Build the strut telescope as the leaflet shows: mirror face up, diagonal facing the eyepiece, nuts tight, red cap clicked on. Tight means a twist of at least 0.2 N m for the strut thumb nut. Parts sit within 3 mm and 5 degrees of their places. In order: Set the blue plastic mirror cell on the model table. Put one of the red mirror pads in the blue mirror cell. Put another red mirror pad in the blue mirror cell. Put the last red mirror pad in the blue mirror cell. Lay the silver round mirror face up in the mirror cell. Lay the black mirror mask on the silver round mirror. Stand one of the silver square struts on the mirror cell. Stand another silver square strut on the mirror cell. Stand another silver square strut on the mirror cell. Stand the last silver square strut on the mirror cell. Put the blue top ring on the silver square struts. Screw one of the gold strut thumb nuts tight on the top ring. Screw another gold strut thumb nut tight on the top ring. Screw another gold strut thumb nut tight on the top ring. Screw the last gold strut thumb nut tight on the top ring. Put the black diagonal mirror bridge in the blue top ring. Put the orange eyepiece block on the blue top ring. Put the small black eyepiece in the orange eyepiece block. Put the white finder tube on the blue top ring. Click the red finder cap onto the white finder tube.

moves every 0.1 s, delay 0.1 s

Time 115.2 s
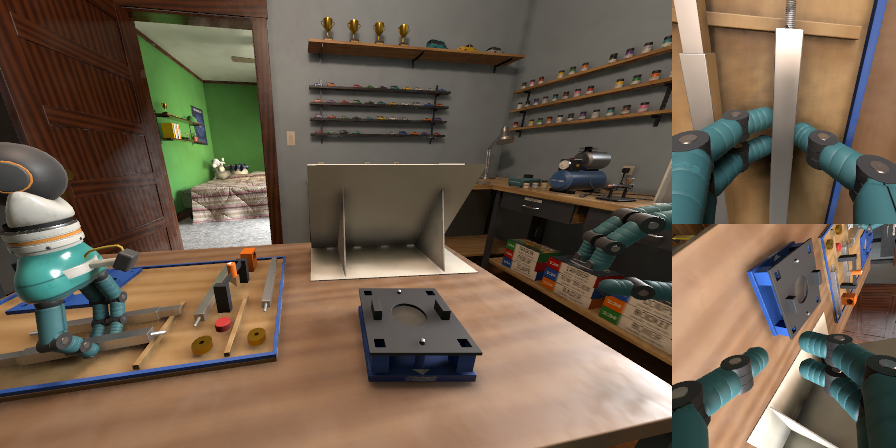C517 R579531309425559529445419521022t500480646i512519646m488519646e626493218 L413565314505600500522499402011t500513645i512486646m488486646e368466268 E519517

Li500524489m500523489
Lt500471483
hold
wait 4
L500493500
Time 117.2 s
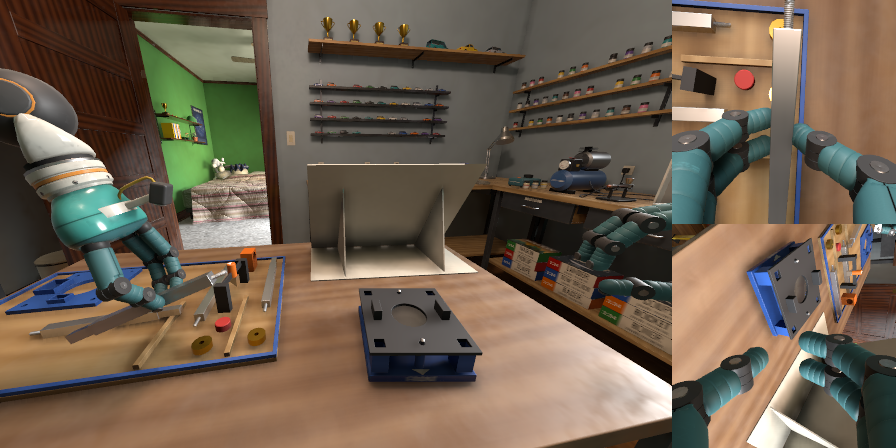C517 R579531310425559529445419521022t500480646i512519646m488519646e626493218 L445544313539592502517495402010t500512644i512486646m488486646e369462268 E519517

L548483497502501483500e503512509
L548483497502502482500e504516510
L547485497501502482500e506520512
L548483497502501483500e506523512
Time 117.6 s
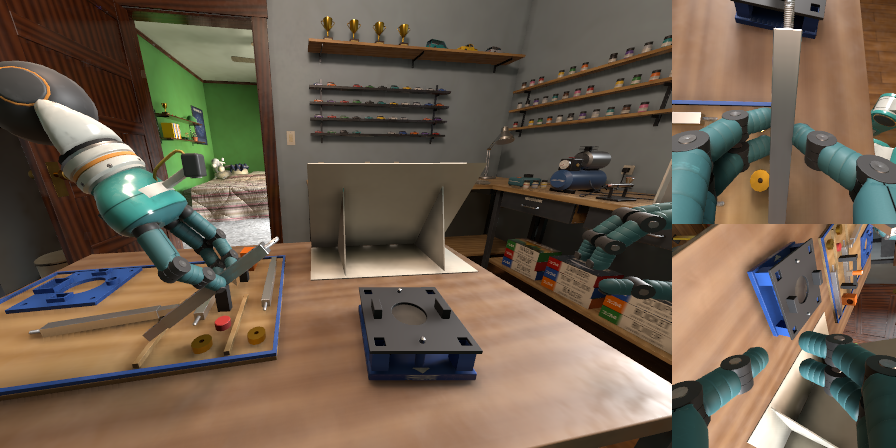C517 R577531307425559530445419522022t500480646i512519646m488519646e623493214 L464536311561579503512494401010t500512644i512486646m488486646e368467273 E519517

L548485497502501483500e509528514
L548485497502501482500
L548484497502501482500
L548484497503501483500
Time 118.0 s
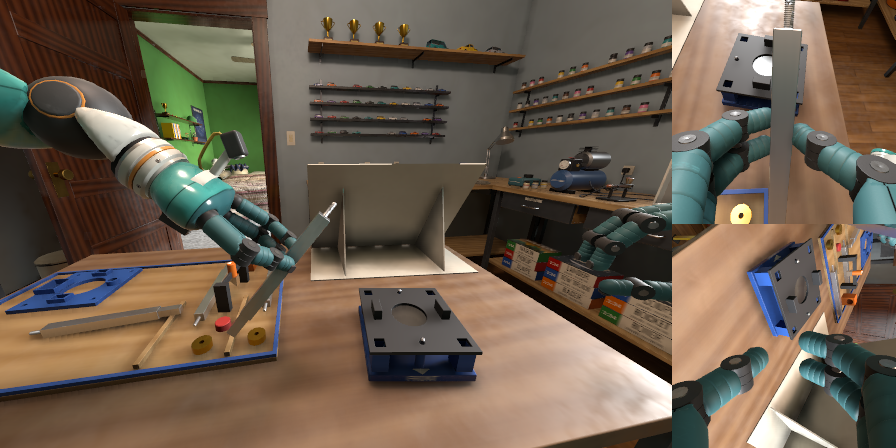C517 R579531309425559529445419521022t500480646i512519646m488519646e627493218 L488529311579561505511494401010t500512644i512486646m488486646e374479279 E519517

L548484497503501483500
L549485497502500483500
L549485498502500483500
L549488497503500482500
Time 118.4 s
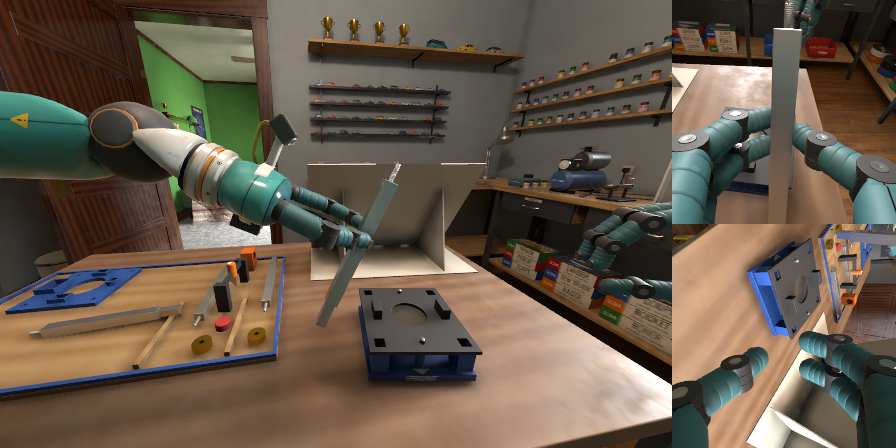C517 R579531310425559529445419521022t500480646i512519646m488519646e627493218 L509522310592539506508495400010t500512644i512486646m488486646e384494286 E519517

L547493497503500483500
L538502497502500486500
L528509498502500489500
L522512499502500491500e520520499
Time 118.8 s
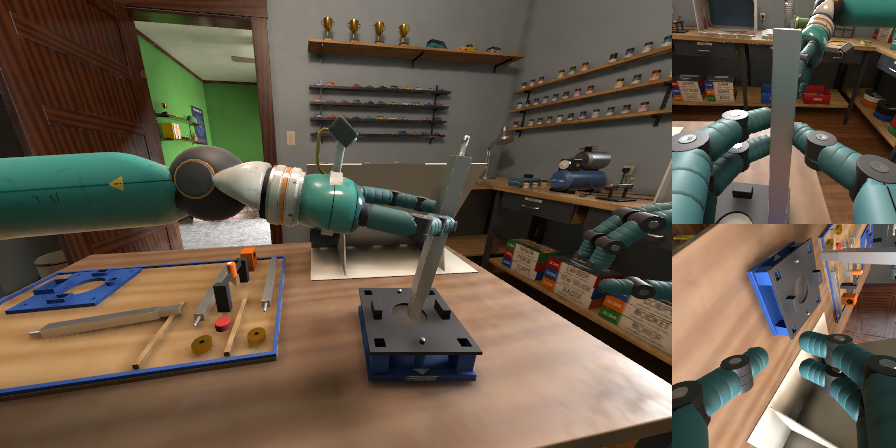C517 R577531307425559531445419522022t500480646i512519646m488519646e623493214 L527518307599515504505497400010t500512644i512486646m488486646e396510290 E519517

L521514499501500492500e522532489
L519518499501500493500e525548475
L513516499501500495500t500473485i500525488m500524488e521544473
L505507500e510521486
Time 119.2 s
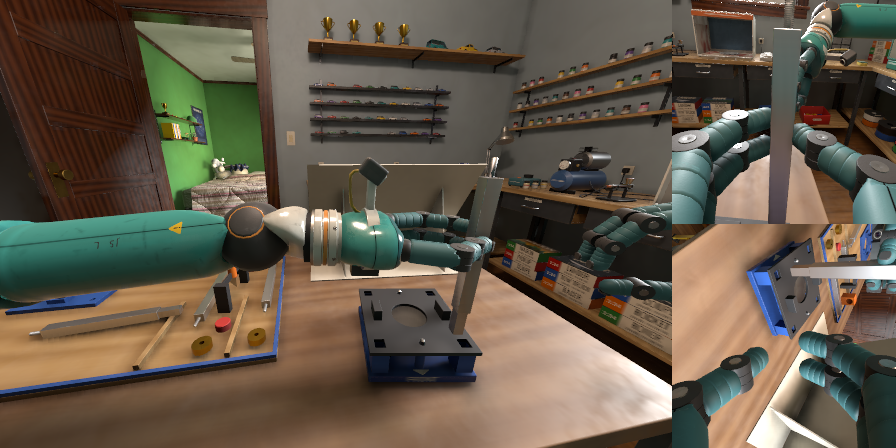C517 R579531309425559529445419521022t500480646i512519646m488519646e626493218 L539524309600503506506498400010t500512644i512486646m488486646e408525285 E519517

L501501500500500499500e502504497
hold
hold
L500500500
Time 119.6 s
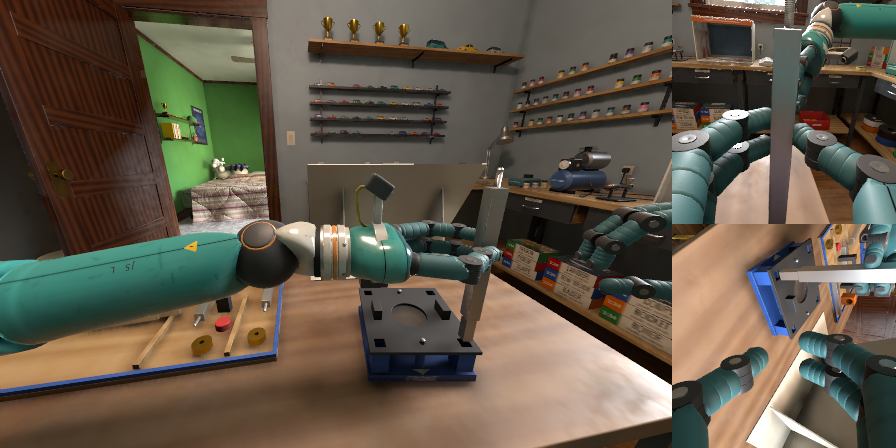C517 R579531310425559529445419521022t500480646i512519646m488519646e627493218 L540526309600500506506498400010t500512644i512486646m488486646e411530281 E519517

L500502500
L500505500
L500508500
L501507500
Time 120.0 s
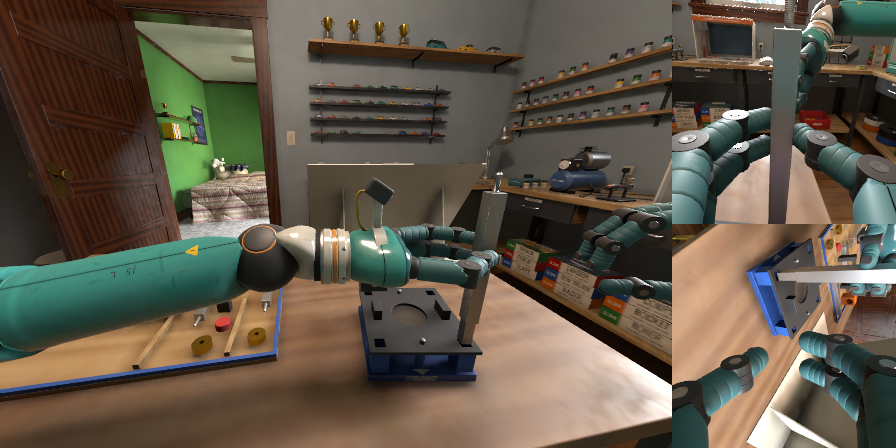C517 R579531309425559529445419521022t500480646i512519646m488519646e627493218 L540528309600500506506498400010t500512644i512486646m488486646e411531280 E519517

L500506500501499500500
L500507500
L500508499500500500500
L500508500
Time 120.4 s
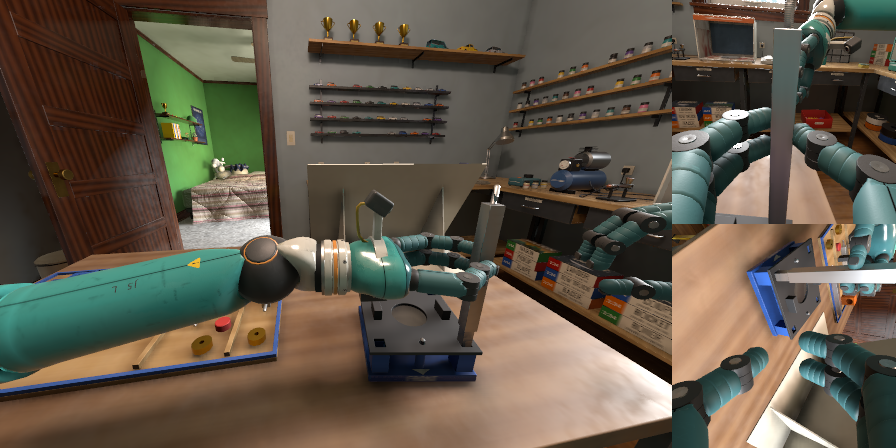C517 R579531309425559529445419521022t500480646i512519646m488519646e627493218 L540531309600500507507499400010t500512644i512486646m488486646e412534278 E519517

L500509500
L500509500
L500508500
L500508500
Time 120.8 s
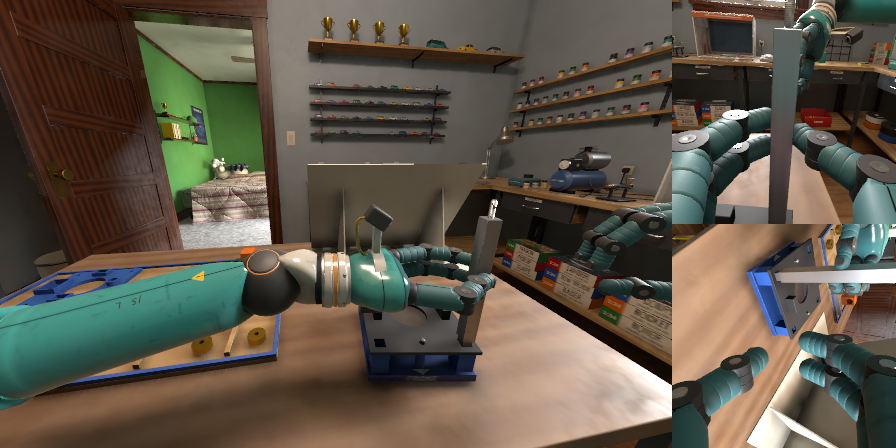C517 R579531309425559529445419521022t500480646i512519646m488519646e627493218 L540534309600500507507499400010t500512644i512486646m488486646e414537274 E519517

L500507500
hold
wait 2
Lt500486494i500513495m500513495
Lt500499500i500501500m500501500
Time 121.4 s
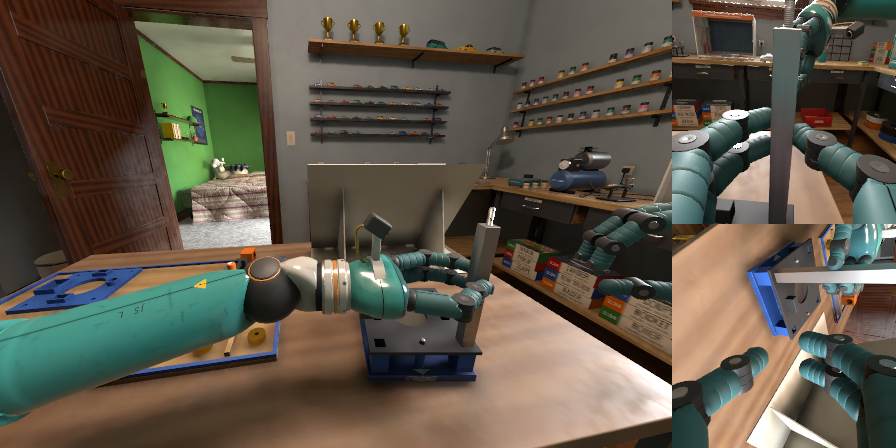C517 R579531310425559529445419521022t500480646i512519646m488519646e627493218 L540536309600500507507499400010t500513645i512486646m488486646e415539272 E519517

Lt500501500i500499500m500499500
Lt500502500i500497500m500497500
Lt500503499i500497499m500497499
Li500497500m500497500
Li500498500m500498500
Lt500503500
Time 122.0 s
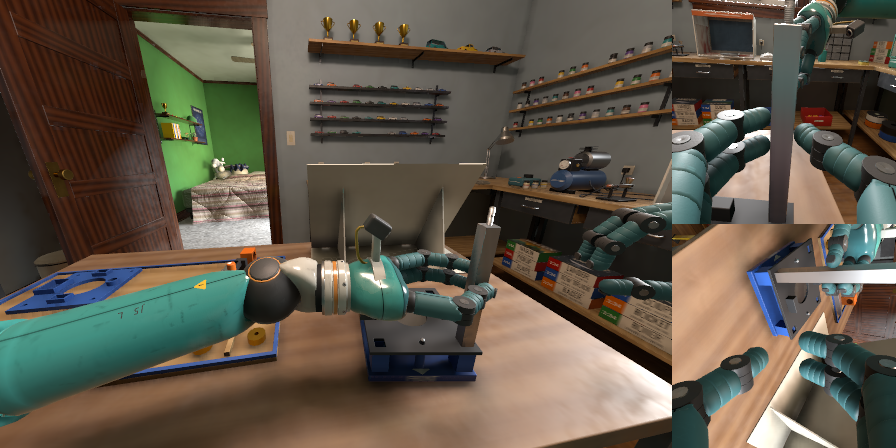C517 R579531309425559529445419521022t500480646i512519646m488519646e627493218 L540537309600500507507499400018t500517644i512482646m488482646e415539272 E519517

L496500500t500503501i500499500
L489500499t500503501
L483500499t500504501i500497500m500497500
L481499500499500501500
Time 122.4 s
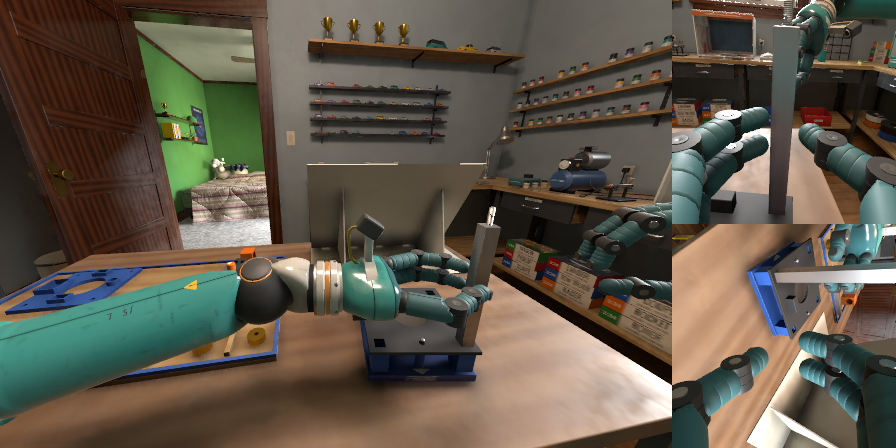C517 R579531309425559529445419521022t500480646i512519646m488519646e627493218 L537537308600500507507499400022t500520645i512481646m488481646e413539271 E519517

L477497501494500502500
L468496503488499505500
L459494505482498507500t500501500
L452491507477498509500
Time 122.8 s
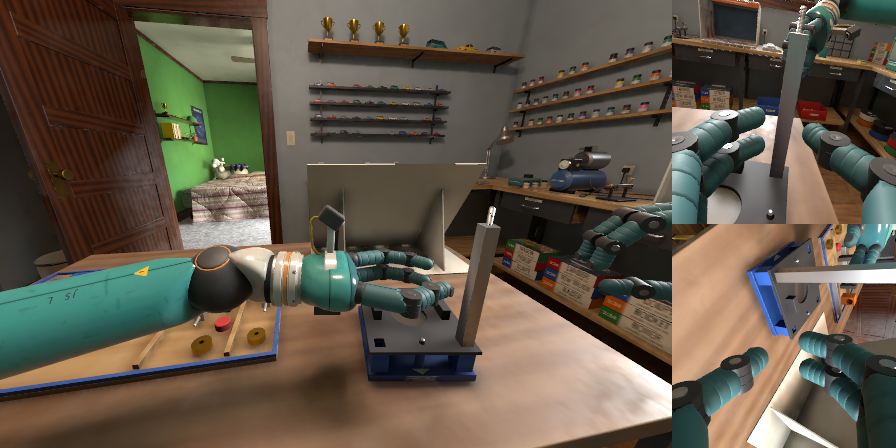C517 R579531309425559529445419521022t500480646i512519646m488519646e626493218 L525535309599506508509487401027t500522645i512478646m488478646e402534271 E519517

L449493506473497510500e452444510
L451496506470494511500e458440507
L454500507469492512500
L458502506469491512500
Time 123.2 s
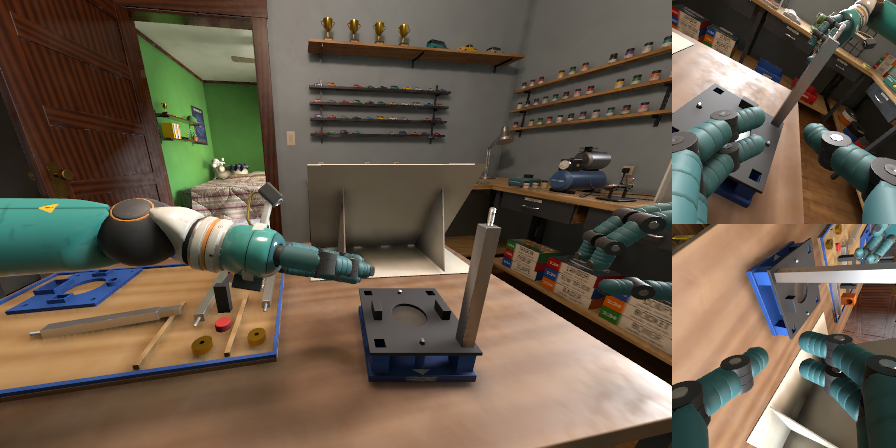C517 R579531310425559529445419521022t500480646i512519646m488519646e627493218 L503534312597525508520450416028t500523645i512478646m488478646e382511275 E519517

L460504505469490512500
L460504506470488513500
L460504506471487513500
L460504506472485513500
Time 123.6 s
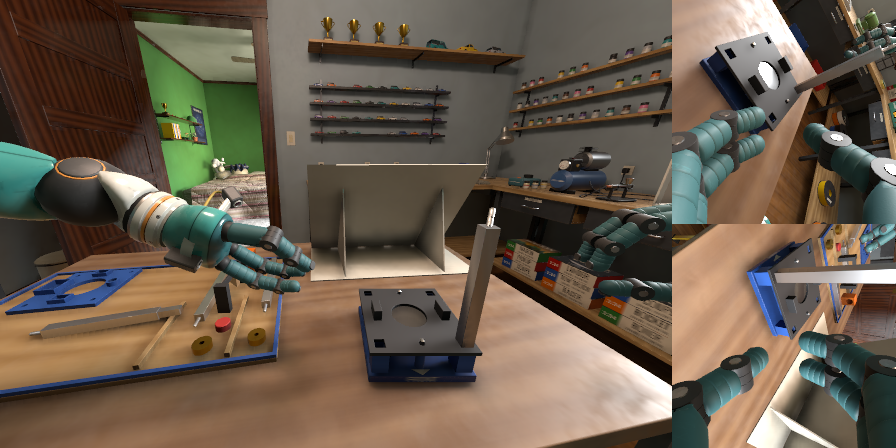C517 R579531309425559529445419521022t500480646i512519646m488519646e626493218 L485536314589546507543424451028t500523645i512478646m488478646e373488274 E519517

L461505505473483512500
L461504505474482512500
L460504506474480513500
L460504506475479514500
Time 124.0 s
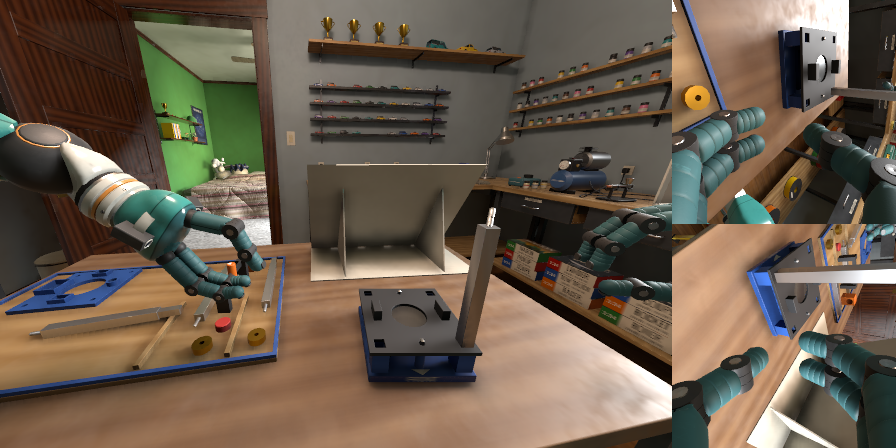C517 R579531309425559529445419521022t500480646i512519646m488519646e626493218 L468538316577563506564423497028t500523645i512478646m488478646e369471271 E519517

L461504505477478513500
L461505505478477513500
L461505506479475513500
L461504506481474513500
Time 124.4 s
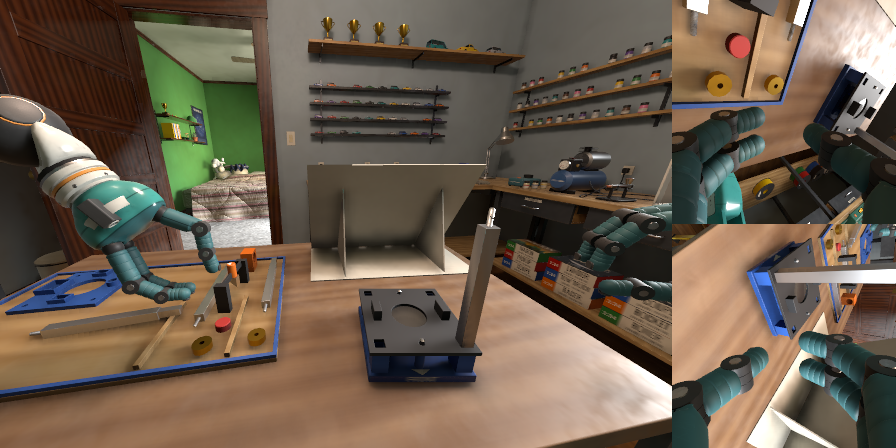C517 R579531309425559529445419521022t500480646i512519646m488519646e626493218 L450541318561579505570444544028t500523645i512478646m488478646e369460268 E519517

L460505506482473514500
L462505505484473513500
L461505506486472513500
L461505505487471514500
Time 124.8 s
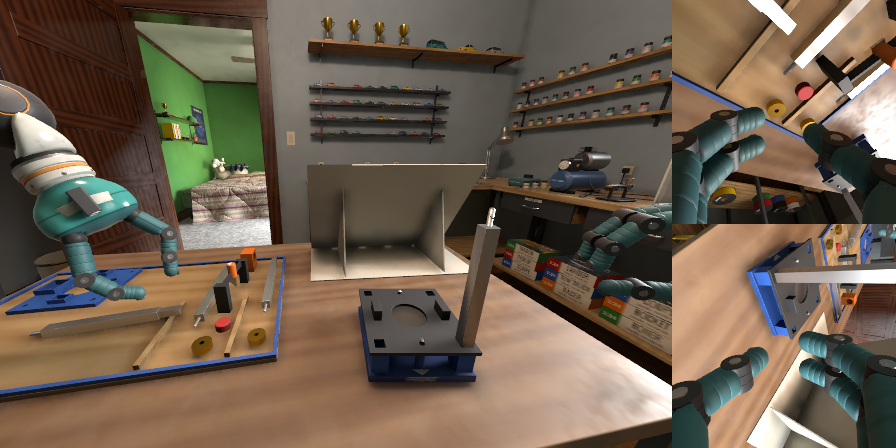C517 R579531309425559529445419521022t500480646i512519646m488519646e626493218 L433543320543590504552472581028t500523645i512478646m488478646e368455265 E519517

L459505506488470514500
L456506506490469514500
L454507506492469514500
L455507506494470513500
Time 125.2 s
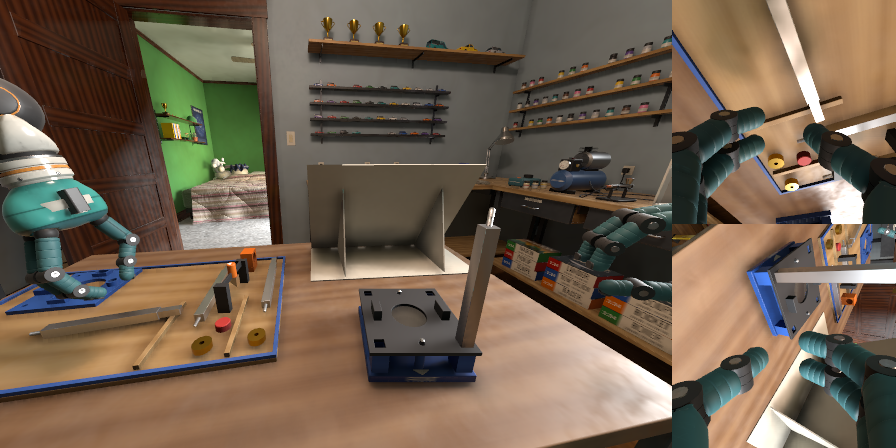C517 R579531309425559529445419521022t500480646i512519646m488519646e626493218 L414546322522598502514494599028t500523645i512478646m488478646e368453264 E519517

L459506506495474512500
L467505505496479510500
L479504503498486507500
L491502501499494503500
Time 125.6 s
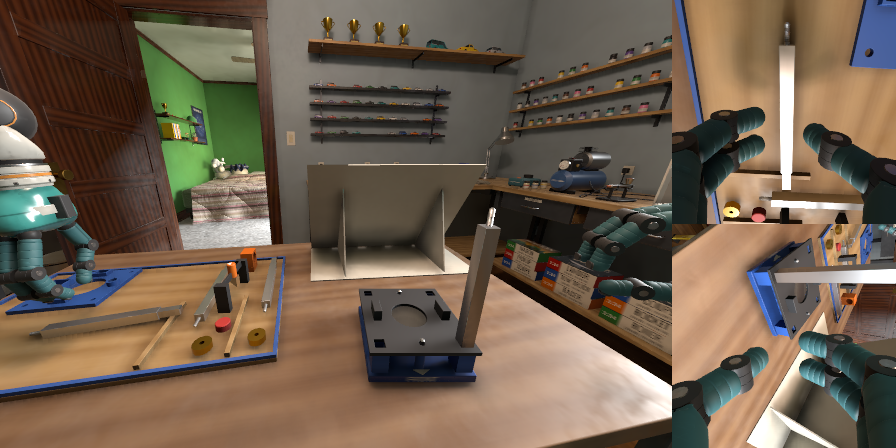C517 R579531310425559529445419521022t500480646i512519646m488519646e626493218 L397548324505600500478501598028t500523645i512478646m488478646e368454264 E519517

hold
hold
hold
L505511501
L508522501
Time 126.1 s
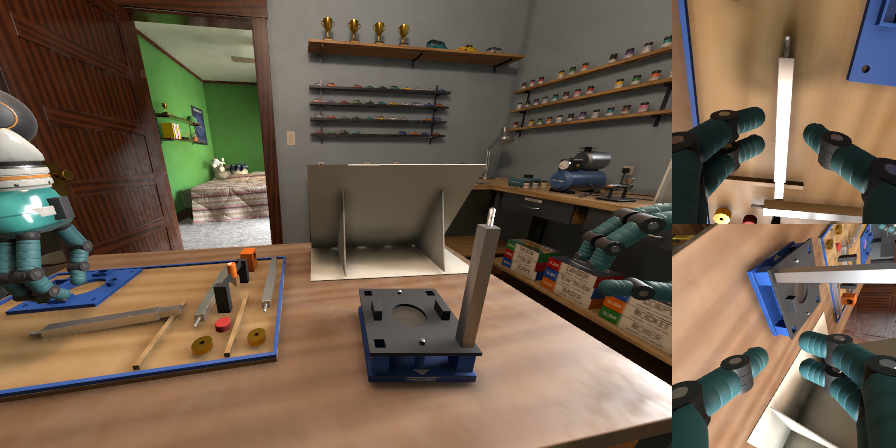C517 R579531309425559529445419521022t500480646i512519646m488519646e626493218 L396549324504600500475501597028t500523645i512478646m488478646e368454264 E519517

L508524501
L507520502501500500500
L506519501
L506518501
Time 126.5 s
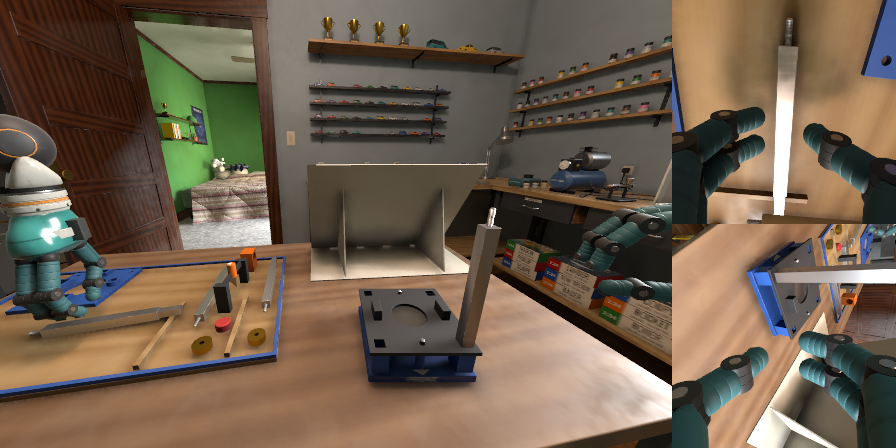C517 R579531309425559529445419521022t500480646i512519646m488519646e626493218 L399558325504600500476501597028t500523645i512478646m488478646e368461267 E519517

L505517501e503510508
Re502502500 L505517501e503509508
L503510501
hold
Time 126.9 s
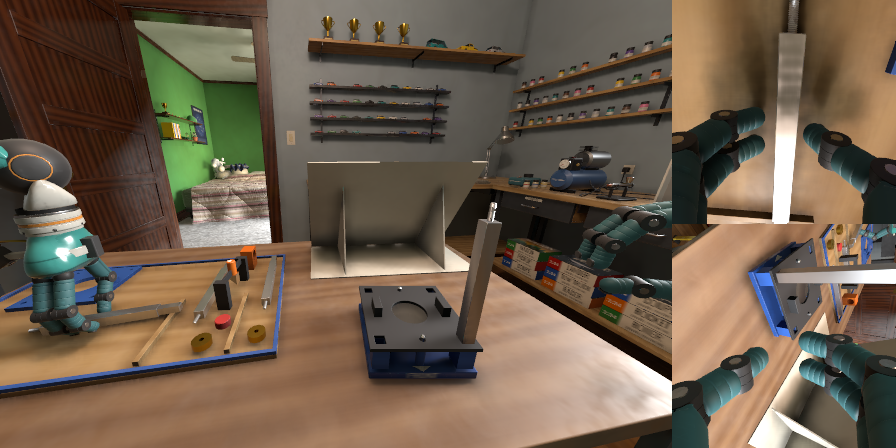C517 R577531307425559530446419522022t500480646i512519646m488519646e624493214 L400565325504600499477501597028t500523645i512478646m488478646e367464272 E519517

hold
hold
Lt500496500i500504500m500503500
Lt500495500m500504500
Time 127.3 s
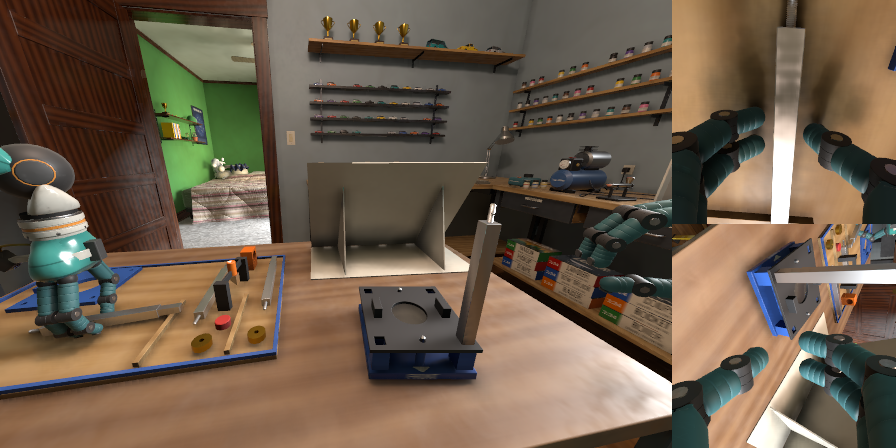C517 R577530307425559531445419522022t500480646i512519646m488519646e624492214 L400565326504600500477501597028t500523645i512478646m488478646e367465272 E519517

Li500504500
Lt500495500i500505500m500504500
Lt500495500m500504500
Lt500495500i500505500
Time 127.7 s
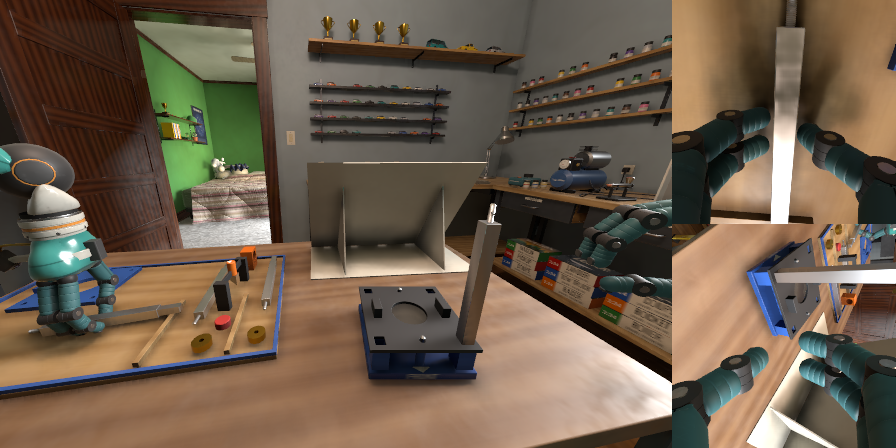C517 R577530307425559531445419522022t500480646i512519646m488519646e624492214 L400565326504600500477501597019t500518645i512483646m488482646e367465272 E519517

Lt500495500i500505500m500504500
Lt500501500i500499500m500504501
Lt500494497i500505498m500503499
Lt500481491i500514494m500512495
Lt500471484i500523490m500520490
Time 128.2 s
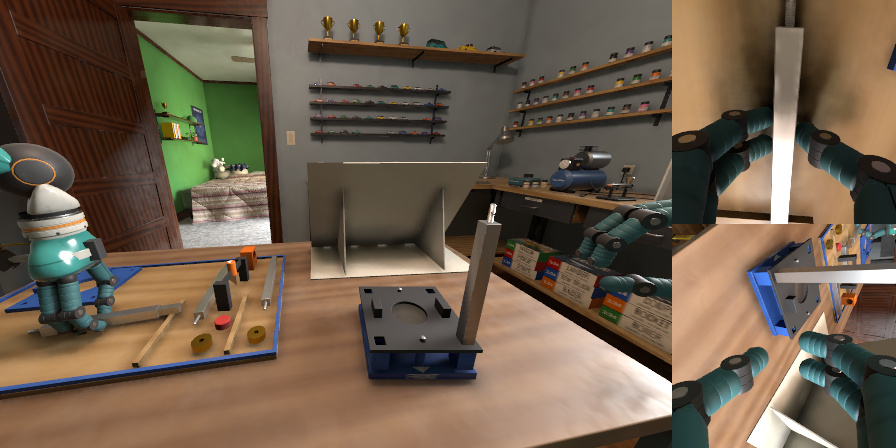C517 R577530307425559531445419522022t500480646i512519646m488519646e624492214 L400565326504600500477501597014t500516646i512485647m488485647e367464272 E519517

Lt500470482i500525488m500523488
Lm500524488
L501500500t500471483i500525488
hold
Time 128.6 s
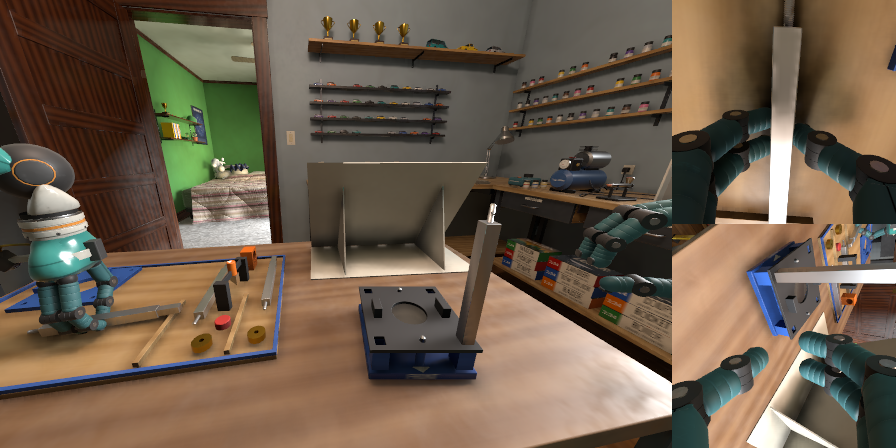C517 R577530307425559531445419522022t500480646i512519646m488519646e624492214 L400565326504600500477501597010t500512644i512486646m488486646e367465272 E519517

hold
hold
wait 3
L500492500
L500484500
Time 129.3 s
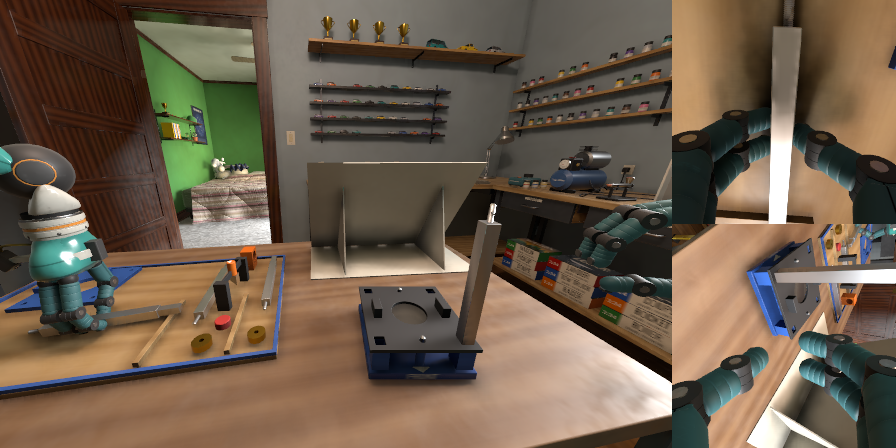C517 R577530307425559531445419522022t500480646i512519646m488519646e624492214 L400565326504600500477501597010t500512644i512486646m488486646e367465272 E519517

L502481500500499500500
L505482500500497499500
L516480501499492495500
L528479502498486492500
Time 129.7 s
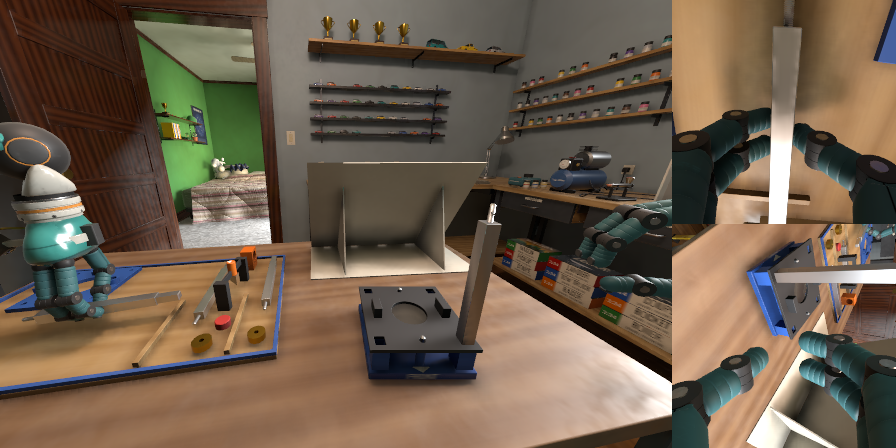C517 R577530307425559531445419522022t500480646i512519646m488519646e624492214 L401558326504600500475501597010t500512644i512486646m488486646e367461270 E519517

L538482503497479489500
L544486503495474486500
L547488503493471484500
L547488503493471484500
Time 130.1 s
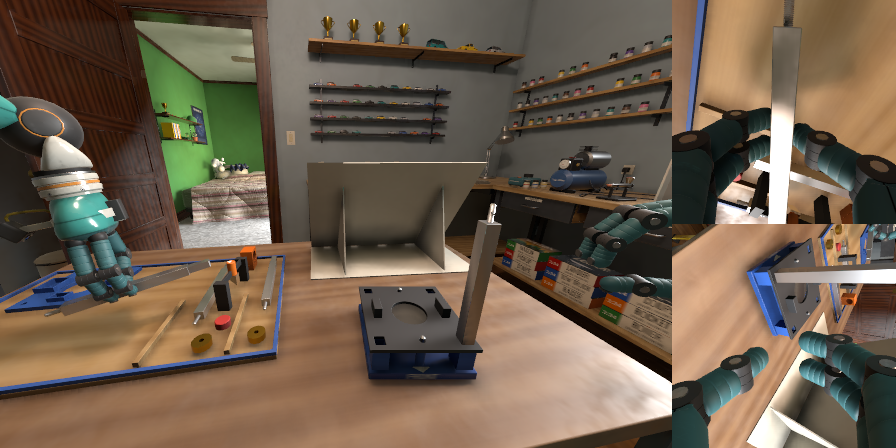C517 R577530307425559531445419522022t500480646i512519646m488519646e624492214 L417550327520598499449511585010t500512644i512486646m488486646e368460271 E519517

L546489503492472484500
L545489503489472484500
L546489503487473483500
L546489503486474484500
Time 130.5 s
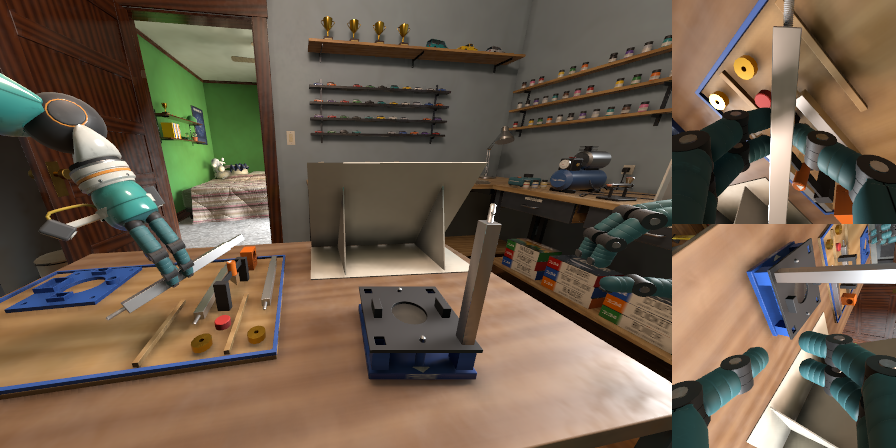C517 R577530307425559531445419522022t500480646i512519646m488519646e624492214 L438545328542591500423536554010t500512644i512486646m488486646e369464275 E519517

L546488503485474484500
L547488503484475484500e508511511
L546489503482477484500e510511513
L545489503481478483500
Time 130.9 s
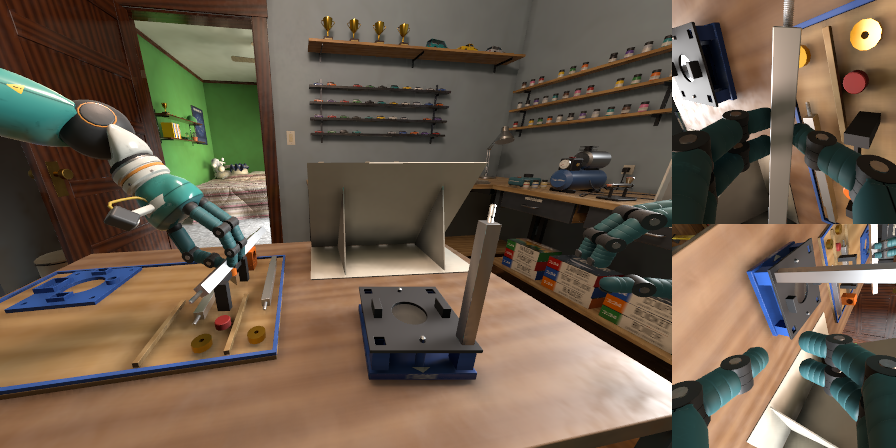C517 R577530307425559531445419522022t500480646i512519646m488519646e623492214 L459540329562578501422562511010t500512644i512486646m488486646e372469279 E519517

L546492502479479483500t500472484m500524487
L547488503478480483500
L547489504477481483500
L547489504476483483500
